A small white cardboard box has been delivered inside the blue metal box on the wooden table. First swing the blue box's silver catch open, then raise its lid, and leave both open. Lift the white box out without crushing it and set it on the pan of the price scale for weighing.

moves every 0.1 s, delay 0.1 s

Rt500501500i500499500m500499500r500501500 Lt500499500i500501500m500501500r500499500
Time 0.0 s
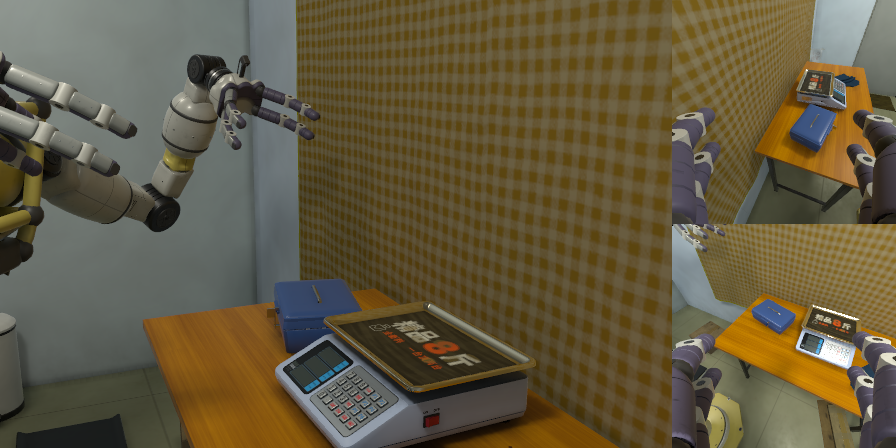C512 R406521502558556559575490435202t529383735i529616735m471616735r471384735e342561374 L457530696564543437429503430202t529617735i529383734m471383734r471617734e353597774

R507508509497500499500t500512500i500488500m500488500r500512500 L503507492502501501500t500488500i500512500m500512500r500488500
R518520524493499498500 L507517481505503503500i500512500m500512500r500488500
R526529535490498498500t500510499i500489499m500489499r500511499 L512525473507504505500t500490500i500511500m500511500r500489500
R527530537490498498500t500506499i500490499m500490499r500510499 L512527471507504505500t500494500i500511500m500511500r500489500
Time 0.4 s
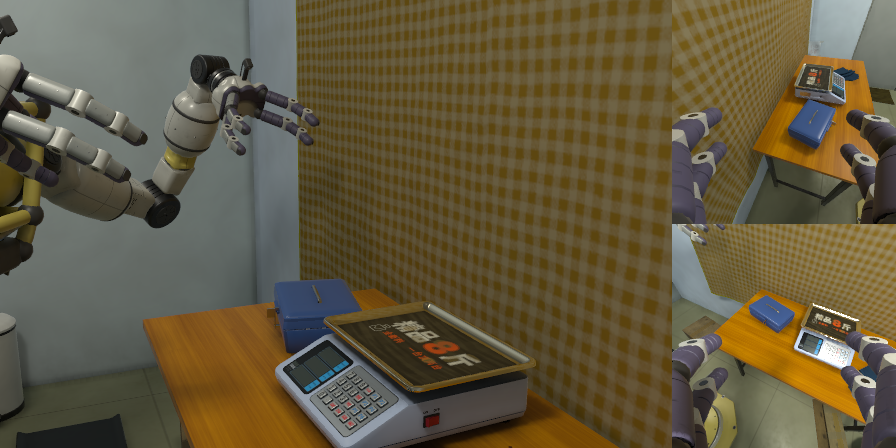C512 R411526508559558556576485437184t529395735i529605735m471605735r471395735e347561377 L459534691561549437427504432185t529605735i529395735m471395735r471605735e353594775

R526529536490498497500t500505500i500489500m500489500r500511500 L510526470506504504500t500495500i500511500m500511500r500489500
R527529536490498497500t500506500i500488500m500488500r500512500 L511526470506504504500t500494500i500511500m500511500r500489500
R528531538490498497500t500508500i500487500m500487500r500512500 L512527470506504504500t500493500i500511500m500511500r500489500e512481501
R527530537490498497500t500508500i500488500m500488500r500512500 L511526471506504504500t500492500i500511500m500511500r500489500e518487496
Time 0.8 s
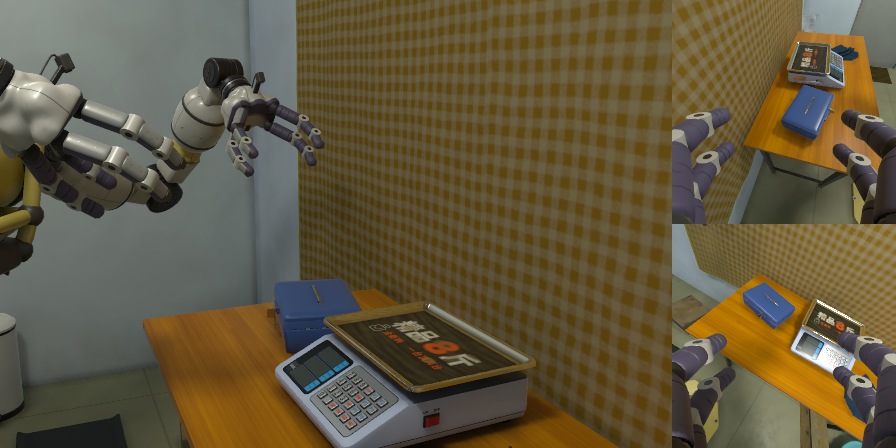C512 R420538522559564549577474442166t529401734i529593735m471593735r471407735e366559390 L464545680554559440423505436167t529599735i529406735m471406735r471594735e355583779

R525529535490498497500t500508500i500495500m500495500r500505500 L510525470506504503500t500492500i500511500m500511500r500489500
R526529536490498496500t500508500i500496500m500496500r500504500 L512525470506504504500t500492500i500511500m500511500r500489500
R526530536490498496500t500509500 L512526470505505504500t500491500i500512500m500512500r500489500
R527530537491498497500t500500501i500493500m500493500r500507500 L512526469505505504500t500491500i500505500m500505500r500495500
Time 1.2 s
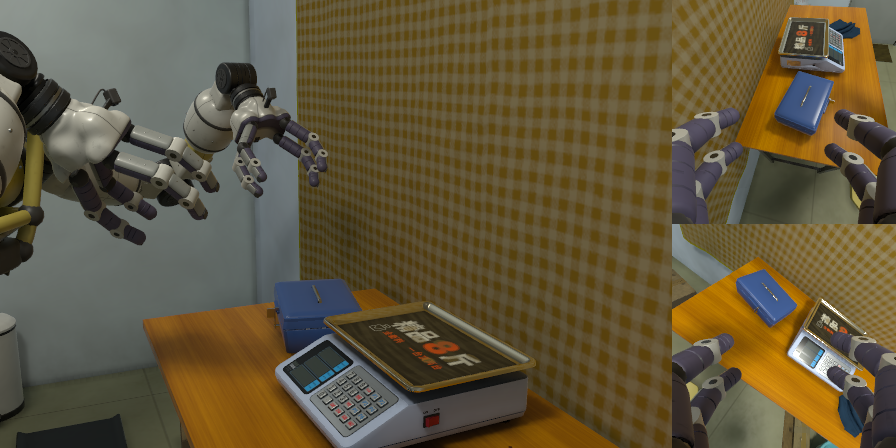C512 R433552539561569539577461450143t529414734i529582734m471582734r471418734e382558405 L469558667545570444419505442139t529587735i529422735m471422735r471578735e366577775

R526530537491498497500t500508501i500481500m500481500r500519500 L511526470506504504500t500491500i500505500m500505500r500495500
R527530537490498497500t500503500i500496500m500496500r500505500 L511526469507503504500t500491500i500504500m500504500r500496500
R527530537490498496500i500506500m500506500r500494500 L512527469507503504500t500502500i500501500m500501500r500499500
R526530536491498496500 L511526470507504504500t500495500i500511500m500511500r500489500
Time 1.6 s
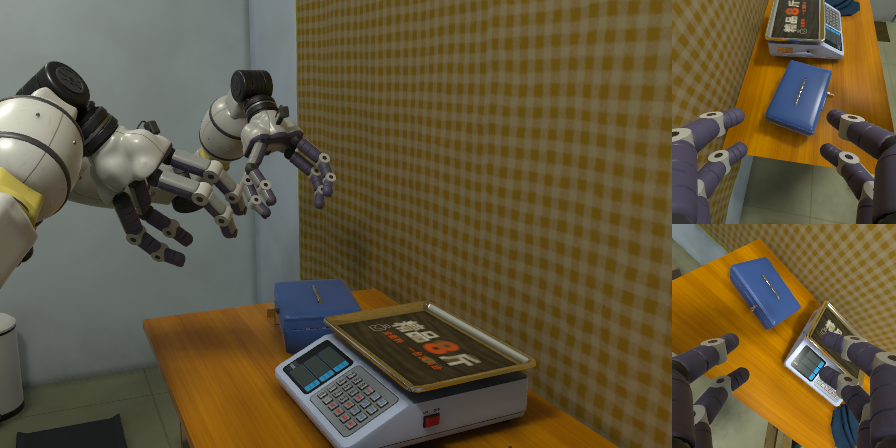C512 R444565555563572530577451459126t529420735i529572735m471572735r471429735e395558422 L474569654536578449415505447121t529575735i529429735m471429735r471572735e381581765

R526531536491497497500e520505537 L511526470507504504500t500496500i500501500m500501500r500499500
R526530536491497497500e519505539 L511526470507504504500
R526530537491498497500 L512526471506503504500t500499500i500499500m500499500r500501500
R526530537491498496500 L512526470506503504500t500498500i500498500m500498500r500502500
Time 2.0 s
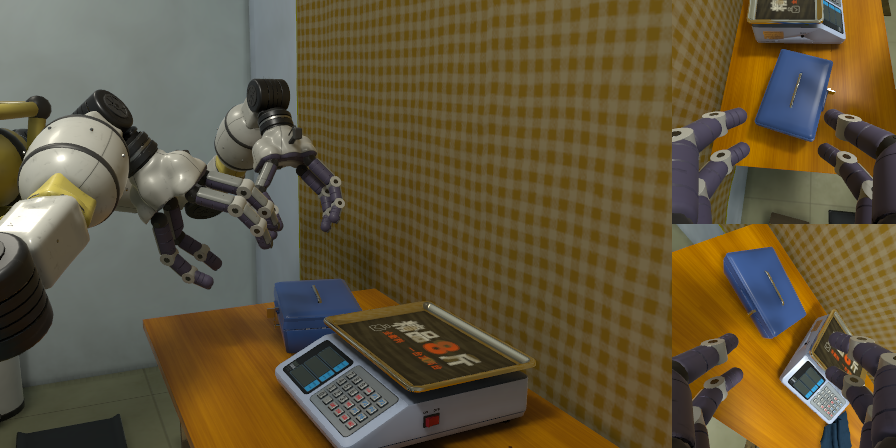C512 R454578570565574521576442469135t529419735i529580734m471580734r471420734e404557440 L479581642527585455411503454116t529572735i529431735m471431735r471569735e396583752

R527530537491497496500 L511526469507504504500
R527531537490497497500 L512527469508504504500
R524528533492497497500e511503538 L510524472507503503500e520491476
R519523528494498497500e507505531 L508520478505502502500e515486485
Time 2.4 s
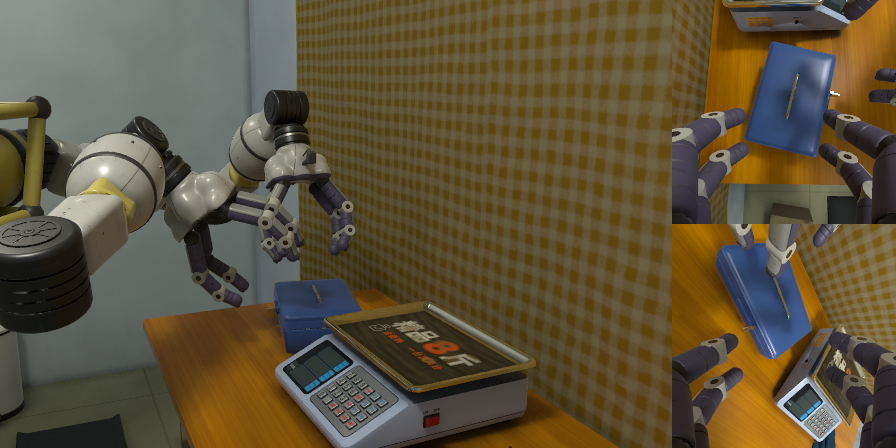C512 R464590583567573512574436479135t529419735i529580734m471580734r471420734e410556459 L484591631518590461409501459115t529571735i529430735m471430735r471570735e408584738

R512515517497498497500e504503519 L505511486503501501500
R505506507499498498500e501501506 L502504494
Re499502497
hold
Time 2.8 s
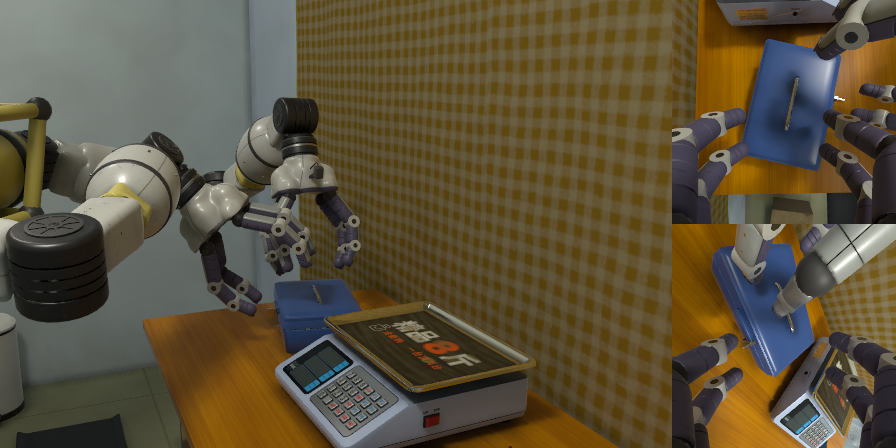C512 R469597591569572507572432485135t529419735i529580734m471580734r471419734e412556469 L486597625514593467408500461115t529571735i529430735m471430735r471570735e413581732

hold
R505505500 L501508500
R510510501 L502517500
R513514500 L503521499500499500500
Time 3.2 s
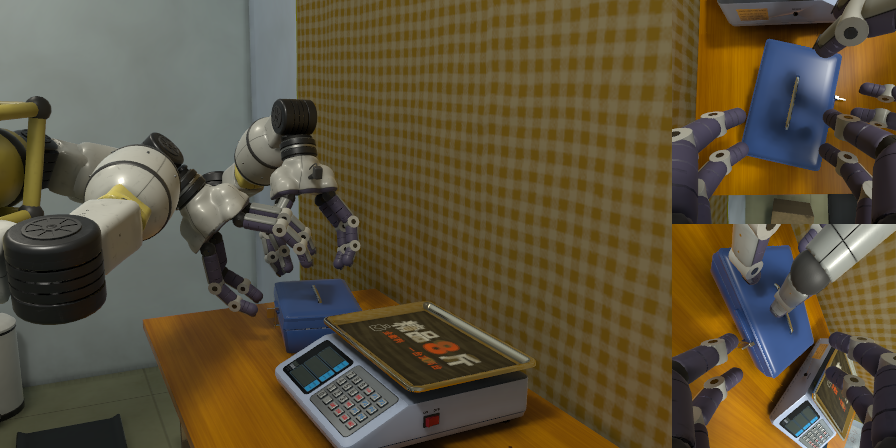C512 R471597591569572509572432485135t529419735i529580734m471580734r471420734e412557468 L486599625515593466408500461115t529571735i529430735m471430735r471570735e412581733

R513515500 L503519499
R510510497 L501513498
R506505494 L500515498
R504502492 L501517498
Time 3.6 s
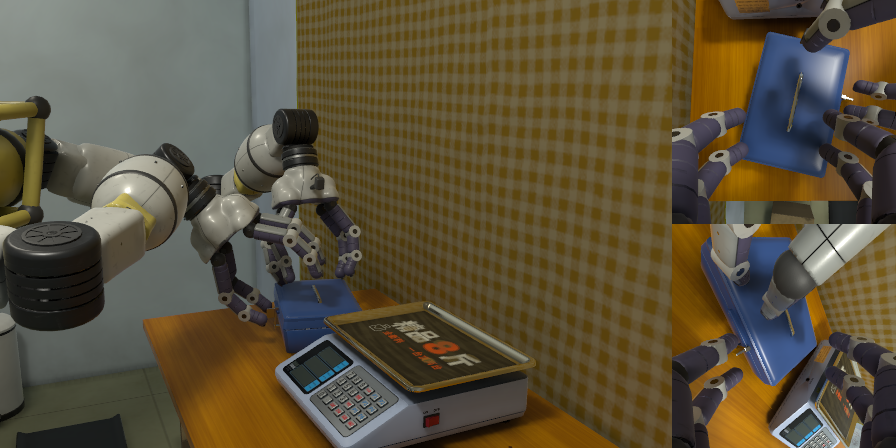C512 R475602591569572508572432485135t529419735i529580734m471580734r471419734e412559468 L487604625515593466408500460115t529570735i529430735m471430734r471570734e411584734

R503499490 L500517498499500500500r500500501
R503499488e497502488
R504500485e496504485
R504503481 Lr500500502
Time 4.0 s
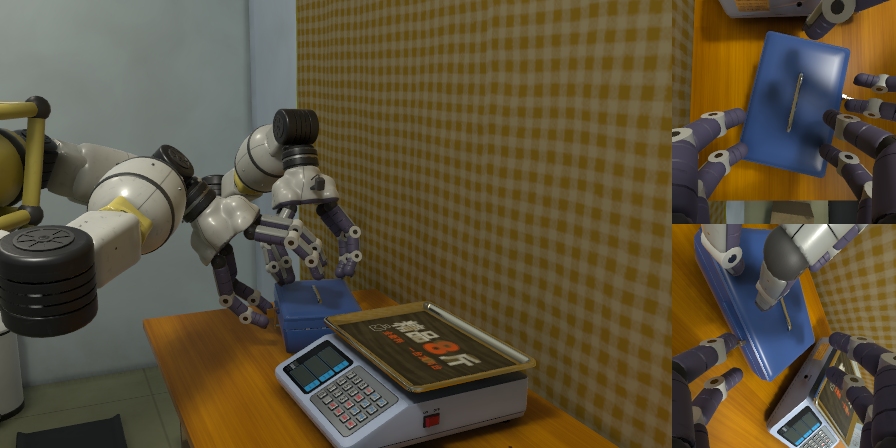C512 R476602587569571509572432484137t530418735i529580734m471580734r471419734e411560464 L487604625515593467408500460115t529570735i529430735m471429734r471570733e411584733

R504506482 Lm500500502
R503509487
R503510489t500501500
R502509493
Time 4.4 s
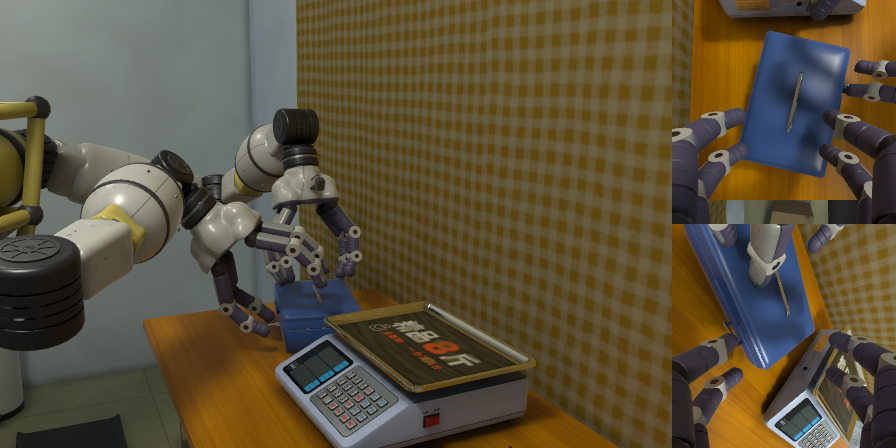C512 R478604580569572509572432485136t530419735i529580734m471580734r471420734e409561457 L487604625515593468408500460115t529570735i529430735m471429734r471570734e412583733

R502507496 Lr500500503
R497503504500502500500 L500506501
R490500514500506500500t499499500 L499490504
R486500524501509499500t499498500 L496477514m500501501r500501501
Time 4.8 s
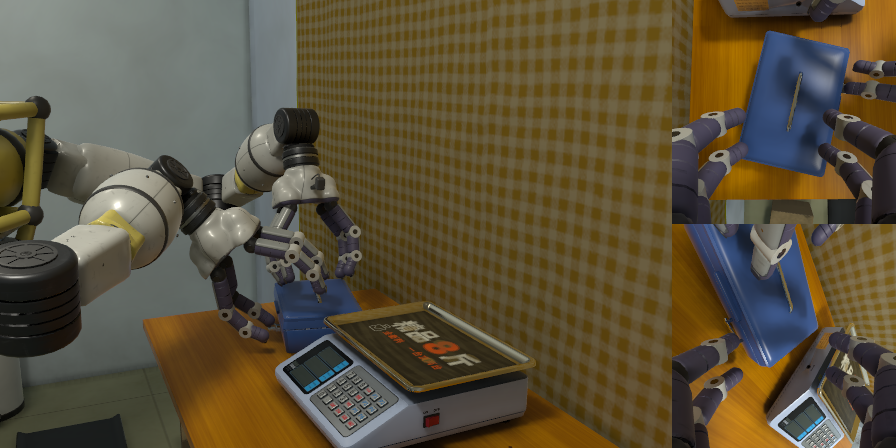C512 R477606580569572509572433483133t530421735i529580734m471580734r471420734e409563455 L487603625514594467408500460115t529570735i529430735m471429735r471570736e412583733

R485501528501510498500 L492467526r500500499
R490505528500509499500t500499500e510487542 L490467535m500500499e485475533
R496507528499506500500e509474536 L488473541e481470539
R500504524499503500500e507469527 L488476539r500500499e480476535
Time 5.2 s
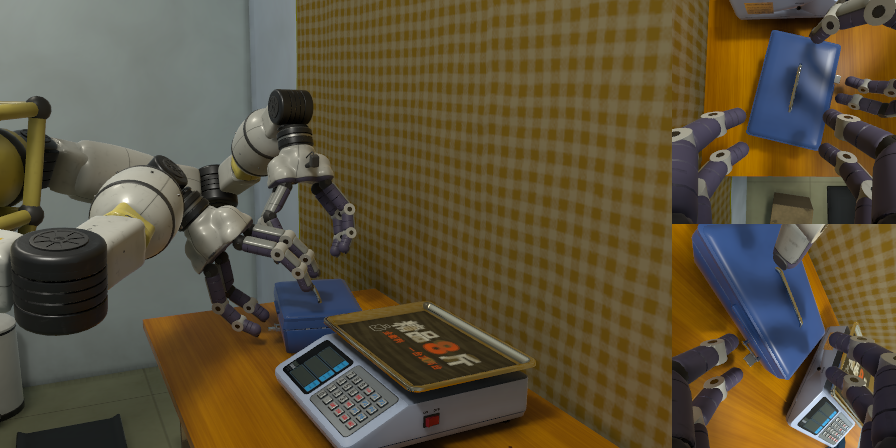C512 R472608590571571501568432473135t529419735i529580734m471580734r471419734e412562470 L483591636516593466409501459115t529570735i529430735m471430735r471570735e408577740

R500503519e504479519 L490480533e484487524
R502502512e502489511 L495488520
L497496508
R500500501501499500500 L499500501
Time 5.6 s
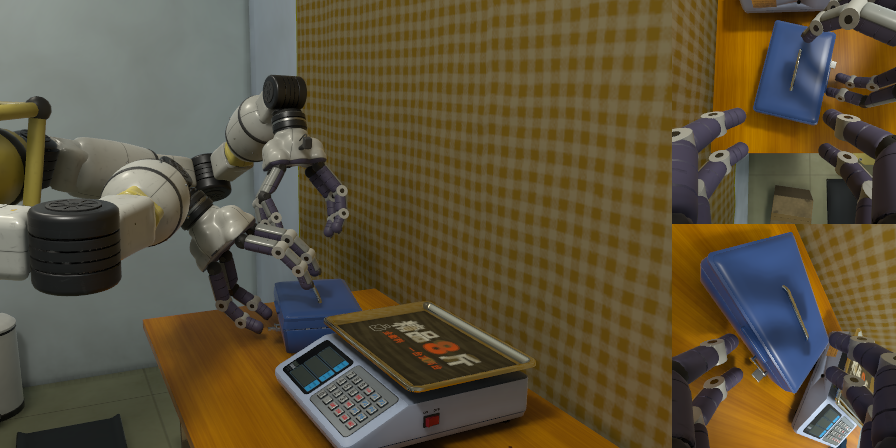C512 R472609597571571498567432472135t529419735i529580734m471580734r471419734e414552480 L479584647516592465409500460115t529570735i529430735m471430735r471570735e401570751

hold
hold
R504500500 L494497509497500499500
R511501501 L484491524492500497500
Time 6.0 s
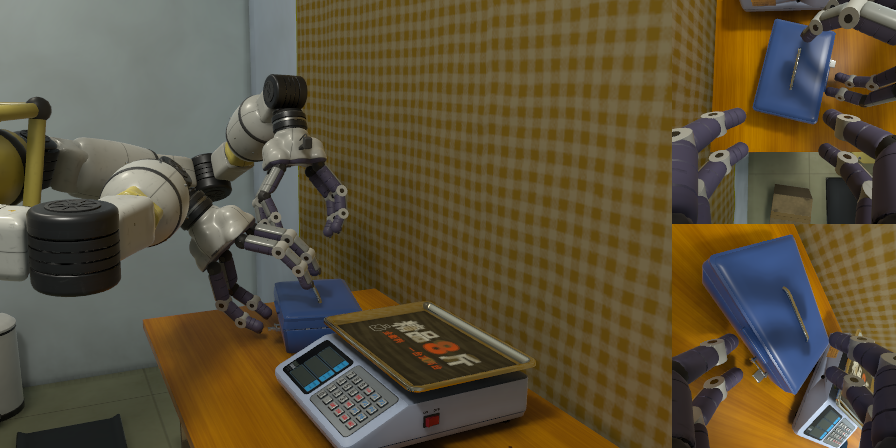C512 R472609597571571500568432472135t529419735i529580734m471580734r471419734e414552480 L479584648515593465408500460115t529570735i529430735m471430735r471570735e401570751

R511497502 L476486536488500495500
R505492502 L474485538487500495500
R502487500 L475486535487500496500
R503485500 L477487532488500497500e435481545
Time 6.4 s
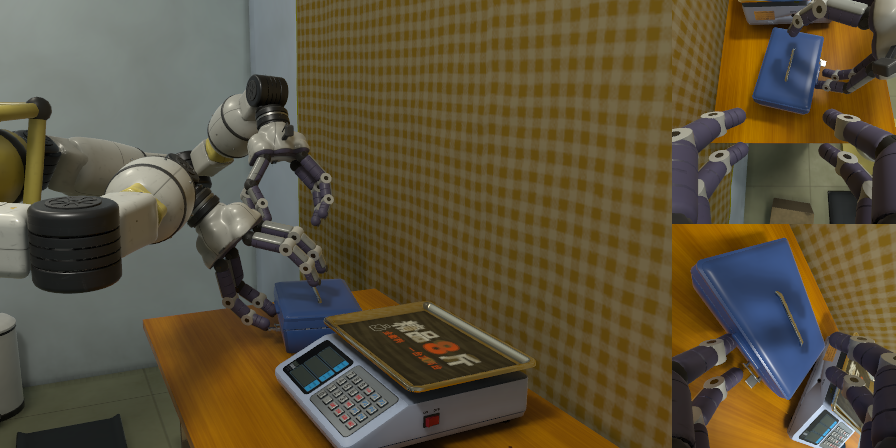C512 R475607598571571500568432473138t529417735i529580734m471580734r471419734e414551480 L469578660522585452409501459115t529570735i529430735m471429735r471570735e382570768

R504483501t501503500 L479489530489500497500
R506478501t501505500 L481490527491500497500
R508474501t501506500e501489505 L484492522492500498500
R510469502501502500500e501488506 L492495512495500499500e468477514
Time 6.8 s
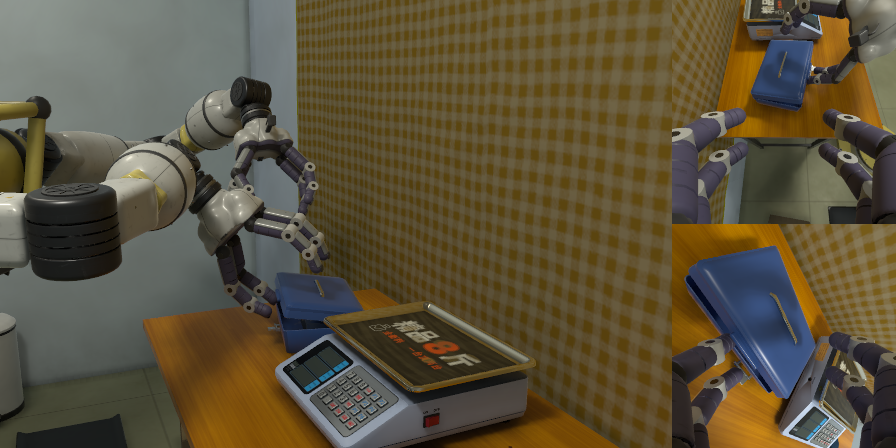C512 R477599598571571500568432473138t530416734i529580734m471580734r471419734e414547480 L460573671527576441409501459115t529570735i529430735m471429735r471570735e354560784

R513469501502504501500t500505500 L498500504
R518463499505507502500
R519469497507511504500t500504501
R524471497509513505500
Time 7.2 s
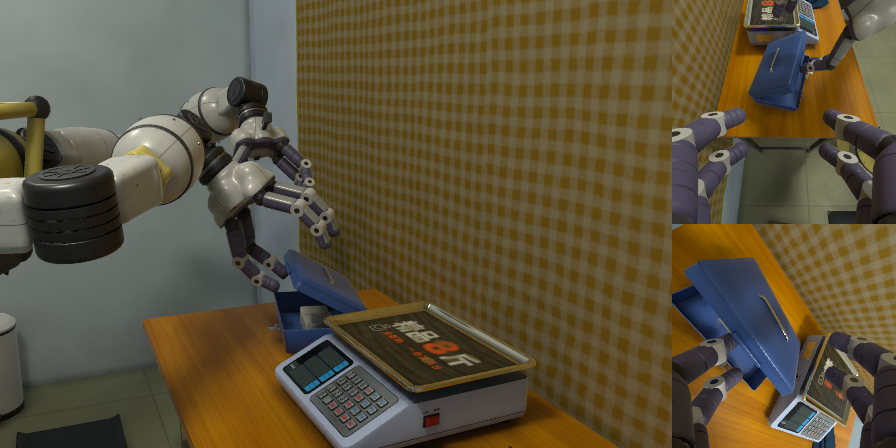C512 R482586598568573499569436465135t530420734i529580734m471580734r471419734e414541483 L459572673528574439409500459115t529570735i529430735m471429735r471570735e346554787

R525473497509513505500
R526477498509513505500
R530482499509514505500e500498519
R532487500509514504500t500501500
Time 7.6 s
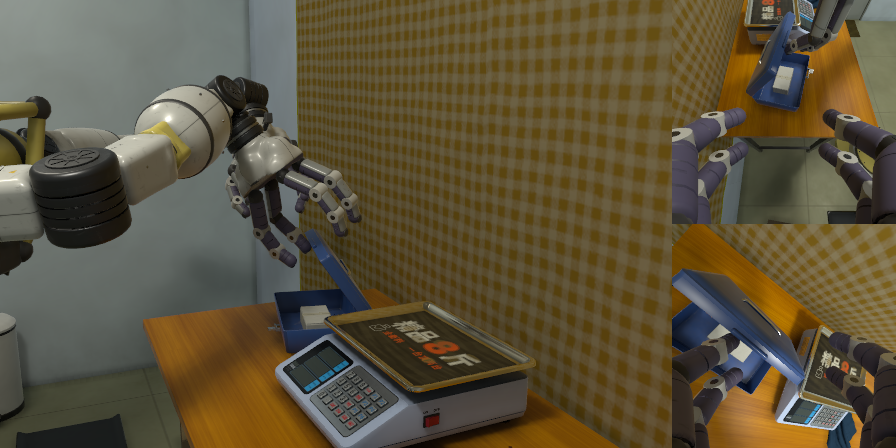C512 R493576597559581496566449445134t530421735i529580734m471580734r471419734e414537489 L459573673527575439409500459115t529570735i529430735m471429735r471570735e346554787

R532491500509513503500 L500499500
R534494501509513503500t500500499
R533497502509512503500t500499499
R528500502508510502500t500498500
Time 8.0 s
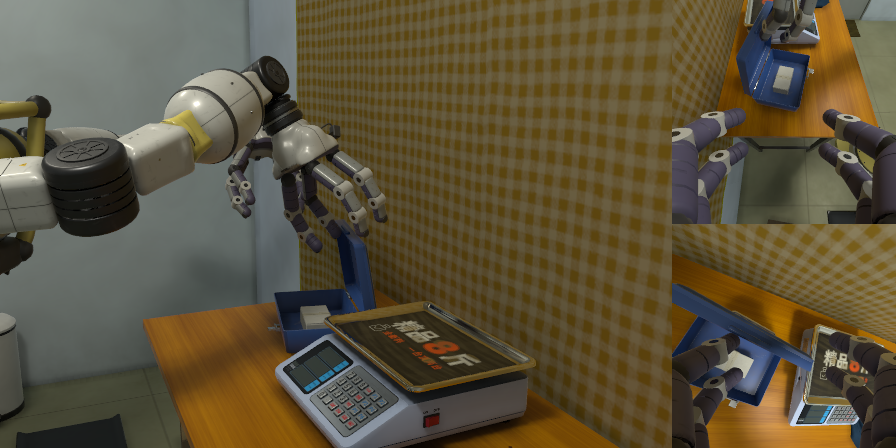C512 R505572598550586495559462428133t530422735i529580734m471580734r471419734e413535501 L459573673527575439409500459115t529570735i529430735m471429735r471570735e346554787

R520501501505508500500
R511500501503504498500
hold
hold
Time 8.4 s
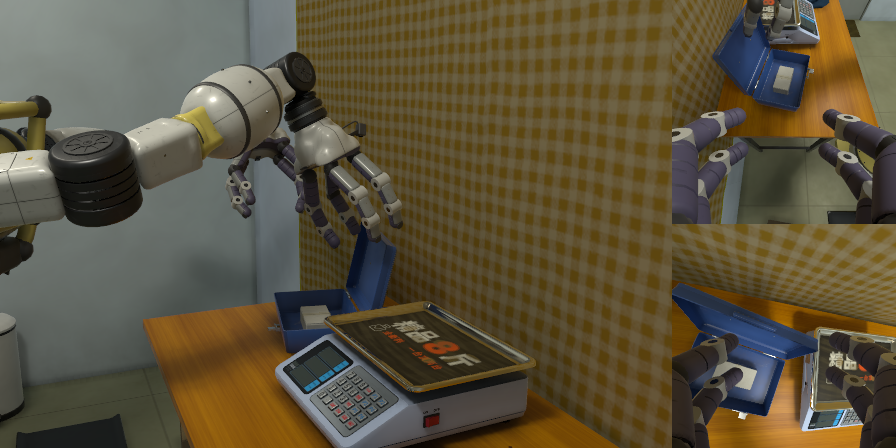C512 R513573599545589497551472419135t530420735i529580734m471580734r471419734e412533509 L459573673527574439409500459115t529570735i529430735m471429735r471570735e346554787

hold
R501501500
R496502501500501500500t500495500i500505500m500505500r500495500
R478507505504506503500
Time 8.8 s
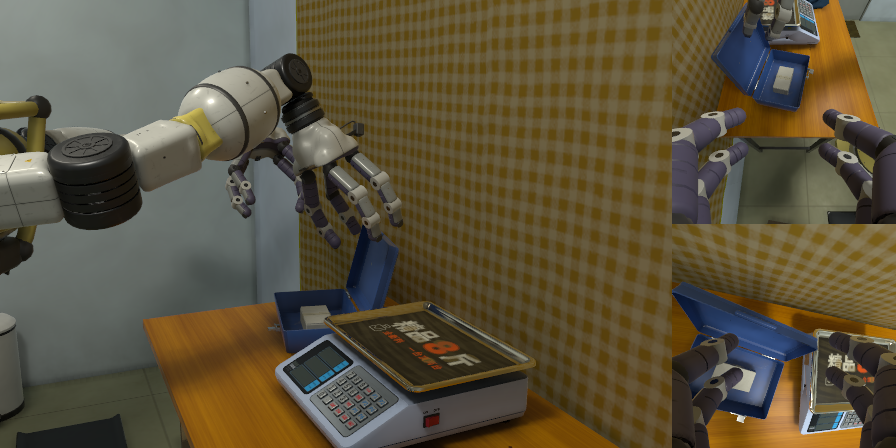C512 R513573599547588497551471419135t530420735i529580734m471580734r471419734e412534507 L459573673527574439409500459115t529570735i529430735m471429735r471570735e346554787

R461514509507511506500e502519493
R459525511508513507500t500498500i500502500m500502500e502517492
R465535511508513508500e501515491
R471544511508512509500
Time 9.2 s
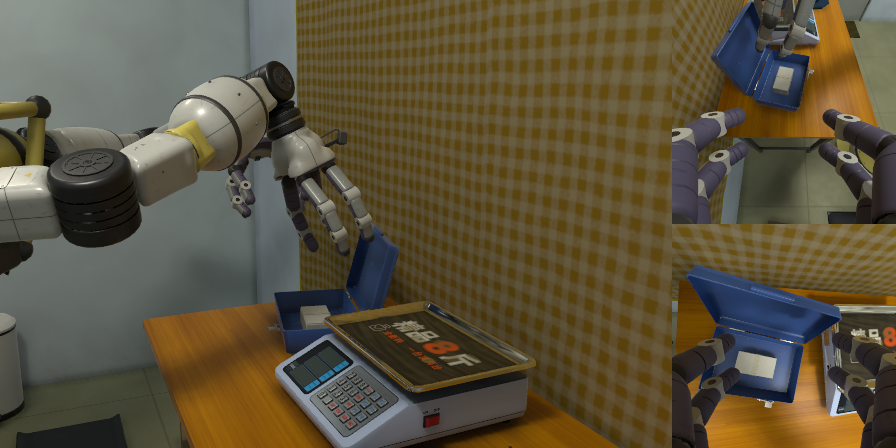C512 R498580602541591499539482410145t530415735i529585735m471585735r471415734e413540504 L459573673528574439409500459115t529570735i529430735m471429735r471570735e346554787

R477549511507511509500
R484553511506509509500
R489551511506508507500
R493543508505506505500e498531502
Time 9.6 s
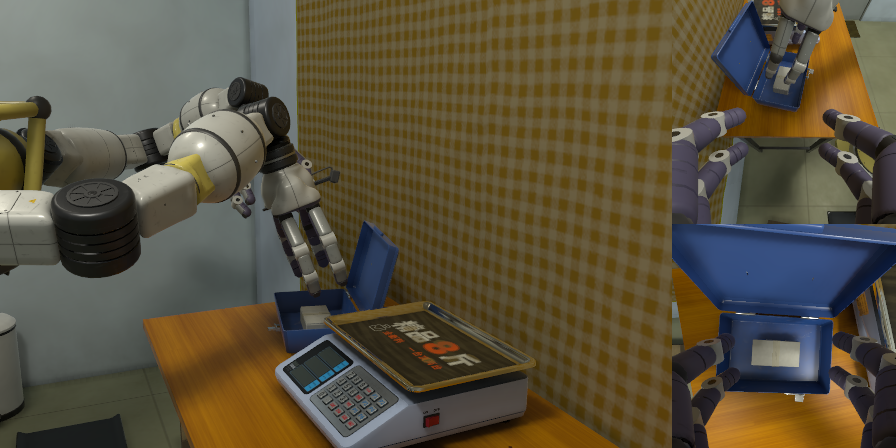C512 R489601607531595503525495403146t530414735i529586735m471586735r471415734e413551502 L459573673527574439409500459115t529570735i529430735m471429735r471570735e346554787

R495533505504504504500
R497518503502502502500
R499506501
hold
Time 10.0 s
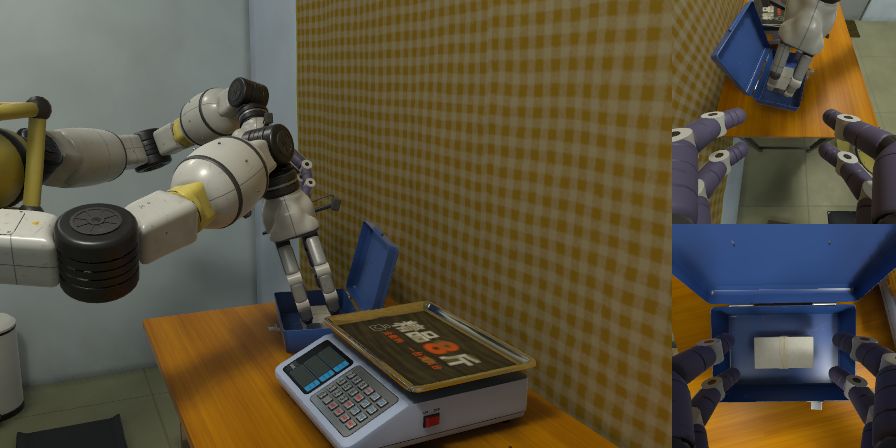C512 R487613609527596505520500402146t530414735i529586735m471586735r471415734e413561502 L459573673527574439409500459115t529570735i529430735m471429735r471570735e346554787

hold
R502512501500501500500t500508500i500493500m500493500r500507500
R503522502500502500500t500513500i500488500m500488500r500512500
R503527502i500488500m500488500r500512500
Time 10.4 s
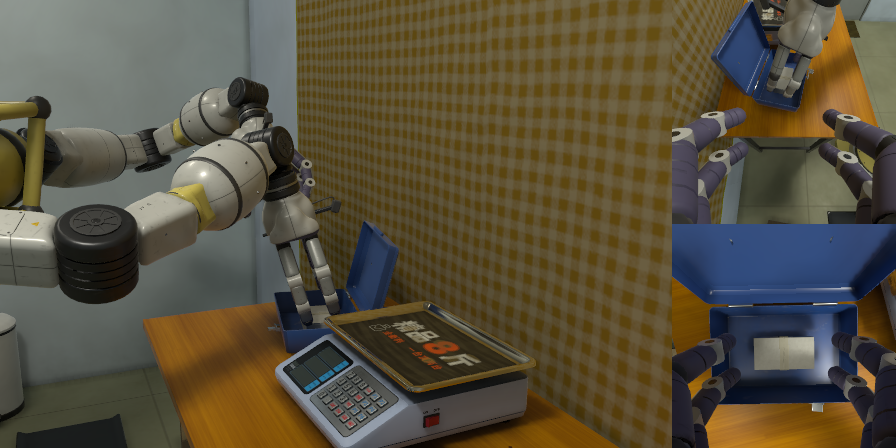C512 R487615609527596505519500402138t530419735i529582734m471582734r471418734e412561503 L459572673527574439409500459115t529570735i529430735m471429735r471570735e346554787

R501521500t500506500i500488500m500488500r500512500
R500513500t500503500i500488500m500488500r500512500
R500505500t500503500i500488500m500488500r500512500
Rt500506500i500495500m500495500r500505500
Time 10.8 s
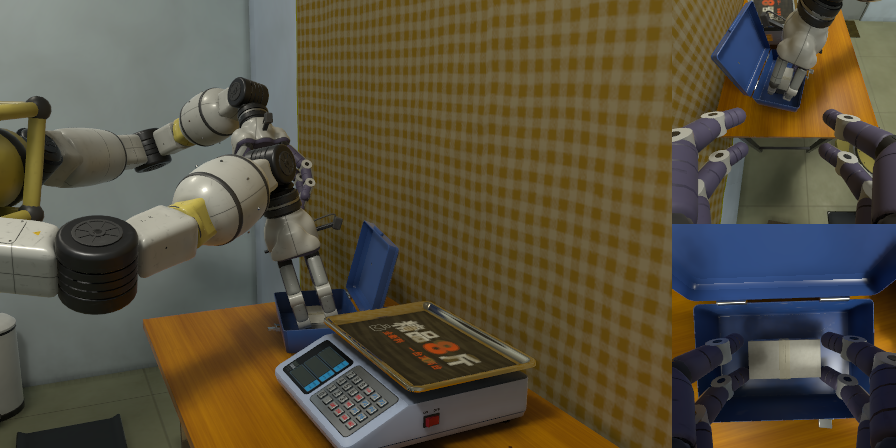C512 R488623610527596505518500402113t530428735i529567734m471567734r471433734e412565503 L459573673527574439409500459115t529570735i529430735m471429735r471570735e346554787

Rt500510500i500501500m500501500r500499500
Rt500511500i500501500
Rt500500499i500494500m500495500r500505500
Ri500491500m500491500r500507500
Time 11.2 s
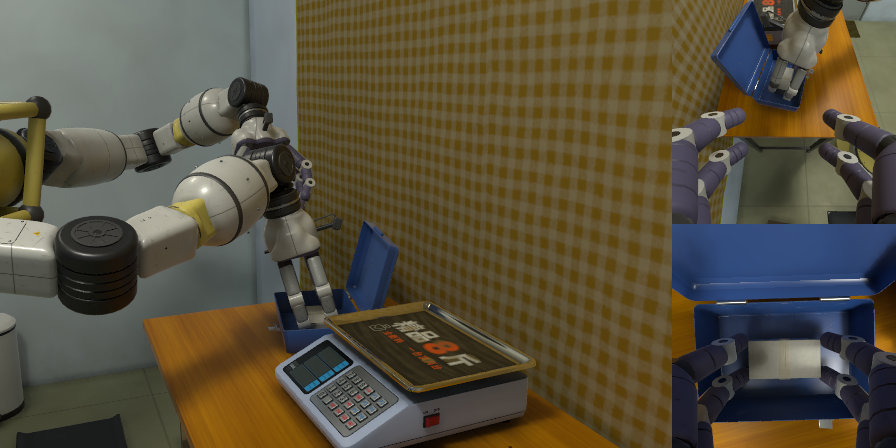C512 R488623610527596505518500402106t530436735i529567735m471568735r471433734e412566503 L459573673527574439409500459115t529570735i529430735m471429735r471570735e346554787

hold
R500499500t500501500
R500491500t500502500i500495499m500495499
R500480500
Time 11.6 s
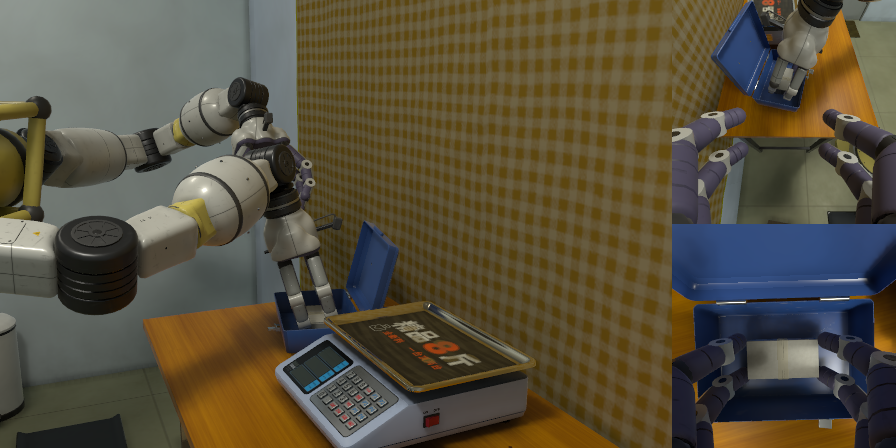C512 R488623610527596505518500402105t530432734i529563735m471564735r471434735e412566503 L459573673527574439409500459115t529570735i529430735m471429735r471570735e346554787

R500467500
R500461499i500496500m500496500e502481505
R501461497
R501466496
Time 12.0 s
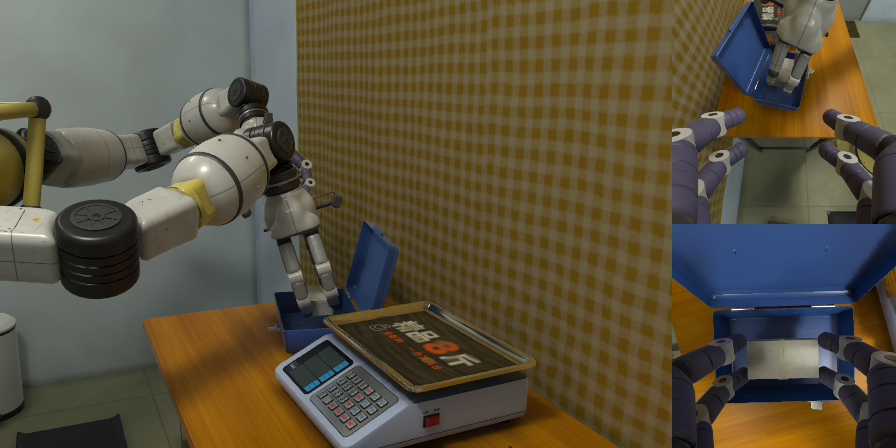C512 R488609609528596505518500402105t530432734i529563734m471564734r471434735e413559503 L459573673527574439409500459115t529570735i529430735m471429735r471570735e346554787

R501481497
R501493499
hold
hold
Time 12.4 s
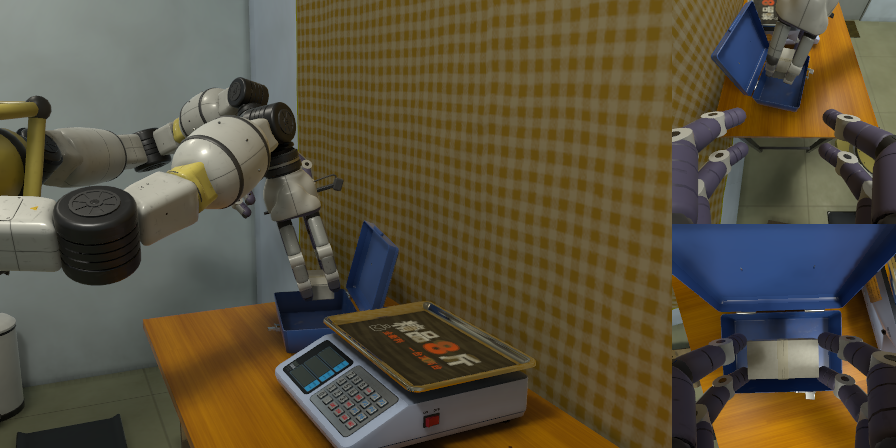C512 R488602608527596505518500402105t530432734i529563735m471564735r471434735e413554504 L459573673527574439409500459115t529570735i529430735m471429735r471570735e346554787

R507492480
R516485460
R522481447
R521482448e500495466
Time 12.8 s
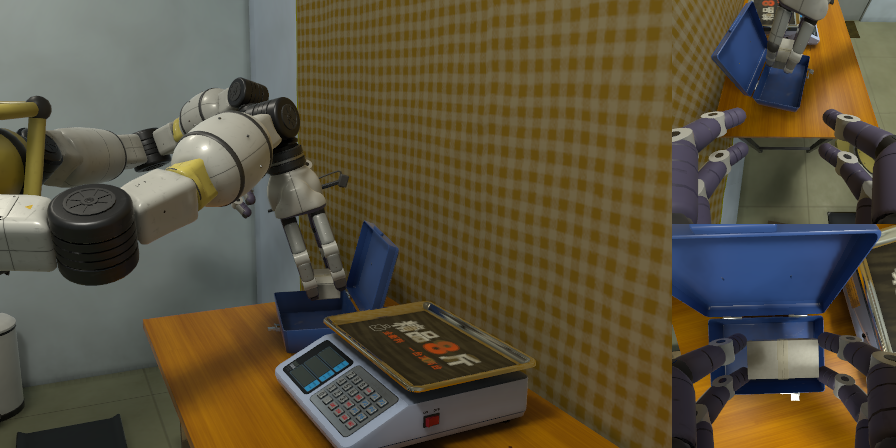C512 R493598598528596505518499402105t530432734i529563735m471564735r471434735e414552498 L459572673528574439409500459115t529570735i529430735m471429735r471570735e346554787

R520483450e500495471
R520484449
R521487448
R522490449
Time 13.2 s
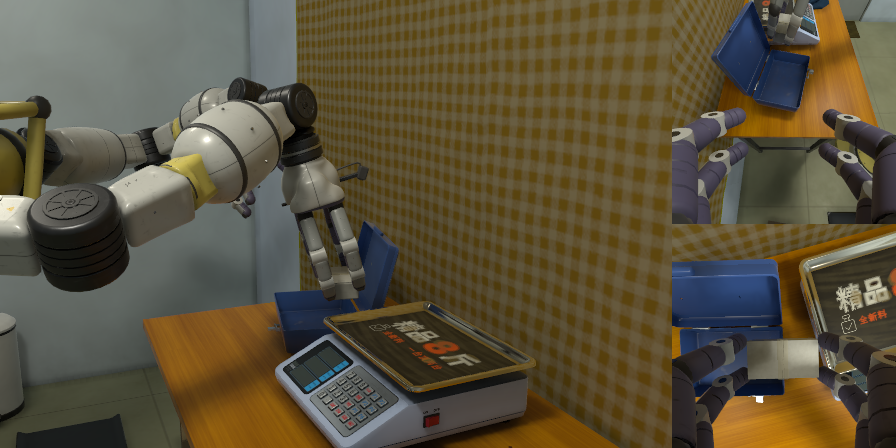C512 R501591579527596506519500402105t530432734i529563735m471564735r471434735e414550484 L459573673528574439409500459115t529570735i529430735m471429735r471570735e346554787

R523494448
R523497450
R528499452499501500500
R532502455e499497493
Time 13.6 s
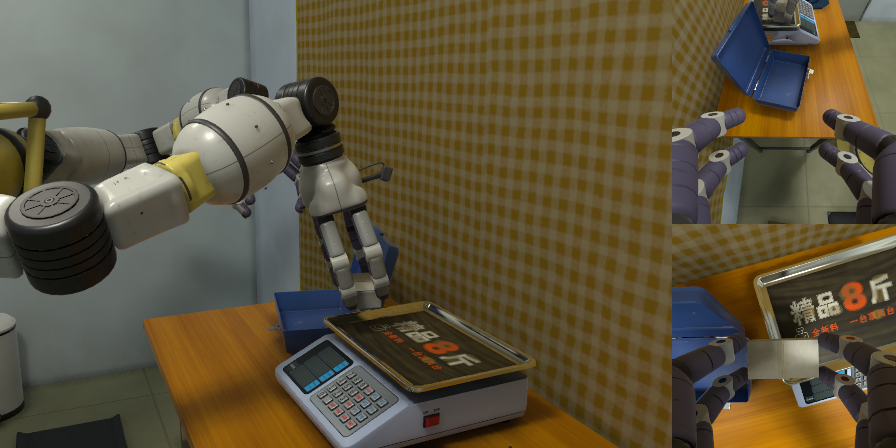C512 R513589555527596505519500402105t530433734i529563735m471564735r471434735e413547472 L459572673528574439409500459115t529570735i529430735m471429735r471570735e346554787

R535503460
R537505461
R534508466499502498500
R529512472
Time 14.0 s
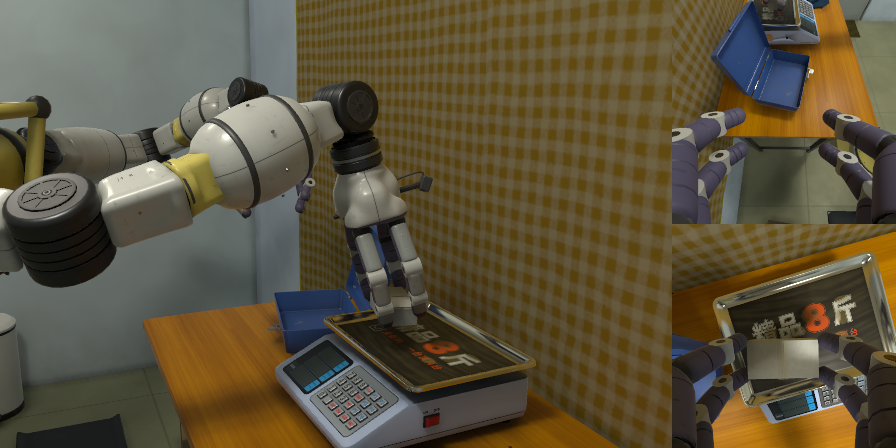C512 R526590541525597506519501402105t530432734i529563735m471564735r471434735e413545472 L459573673528574439409500459115t529570735i529430735m471429735r471570735e346554787

R519516483
R510518491
R504517497
R502512500
